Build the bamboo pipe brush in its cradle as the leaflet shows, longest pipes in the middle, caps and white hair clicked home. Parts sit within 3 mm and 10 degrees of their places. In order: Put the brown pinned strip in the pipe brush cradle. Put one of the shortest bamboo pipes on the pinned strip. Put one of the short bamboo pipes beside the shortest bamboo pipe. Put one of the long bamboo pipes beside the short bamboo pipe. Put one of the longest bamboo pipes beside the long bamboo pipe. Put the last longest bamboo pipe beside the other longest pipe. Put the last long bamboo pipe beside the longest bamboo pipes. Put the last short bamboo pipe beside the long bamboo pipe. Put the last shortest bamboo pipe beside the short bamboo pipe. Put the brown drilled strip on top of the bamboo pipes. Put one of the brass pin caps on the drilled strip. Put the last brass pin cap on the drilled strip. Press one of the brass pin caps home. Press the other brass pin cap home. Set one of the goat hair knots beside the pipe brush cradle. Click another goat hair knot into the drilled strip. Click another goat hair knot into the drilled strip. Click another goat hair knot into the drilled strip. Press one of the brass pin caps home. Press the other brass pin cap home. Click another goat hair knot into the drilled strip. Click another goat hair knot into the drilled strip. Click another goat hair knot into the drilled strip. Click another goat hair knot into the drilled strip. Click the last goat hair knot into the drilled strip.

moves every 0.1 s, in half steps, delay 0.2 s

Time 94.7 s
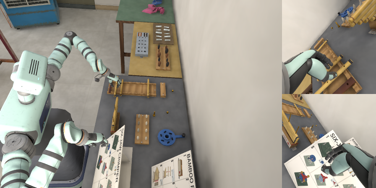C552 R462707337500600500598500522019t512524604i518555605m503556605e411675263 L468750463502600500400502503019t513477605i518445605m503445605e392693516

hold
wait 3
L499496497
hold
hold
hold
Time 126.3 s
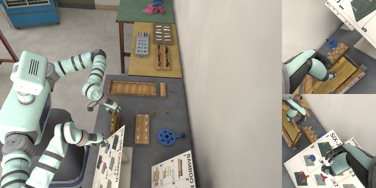C552 R462707336500600500598500522019t512524604i518555605m503556605e410675263 L473726392502600499400502504017t512476604i518446605m503445605e445689468

L485460571t500501500
L481482589m501499500
L480502598
L480518598
L480530593e437536581
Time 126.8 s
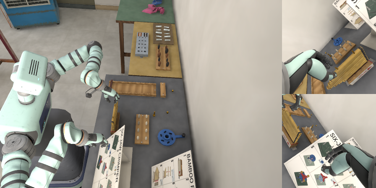C552 R462707336500600500598500522019t512524604i518555605m503556605e410675263 L470717408502600498400503504019t512477604i518445605m503445605e438685481

L480540591e431540575
L480548586501498503500
L482552583
L480550582
L480552582503500502500
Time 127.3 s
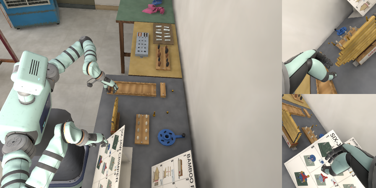C552 R462707336500600500598500522019t512524604i518555605m503556605e410675263 L466727431502600498400502504020t512477604i518445605m504444605e419693504

L480552582
L481552580
L482548578500498500500
L485546575
L486538562
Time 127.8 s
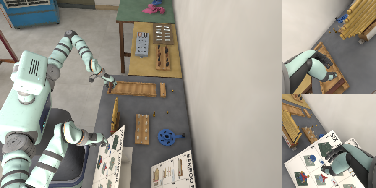C552 R462707337500600500598500522019t512524604i518555605m503556605e410675263 L461743456501600499400501503020t512477604i518445605m504444605e393690515

L490526543
L494514525
L495504511
hold
hold
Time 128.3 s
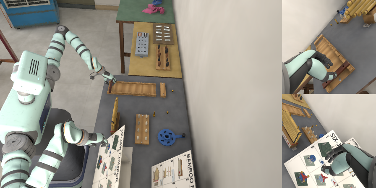C552 R462707337500600500598500522019t512524604i518555605m503556605e411675263 L459752469501600499400501503020t512477604i518445605m504444605e381682515

hold
hold
hold
L499498497
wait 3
L497514501502500501500
